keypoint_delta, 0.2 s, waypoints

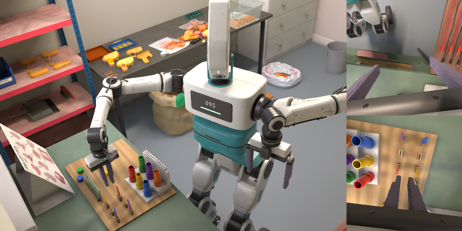R -375 1122 1071, 1 100 1, -80 1 -60, 18. L 254 975 908, 0 100 0, 79 0 -61, 128. Base. Camera 1259, -5 60 80, 100 9 0

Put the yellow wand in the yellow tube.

R479512475498501497498499497 L500500500500501499500500499 B500500500
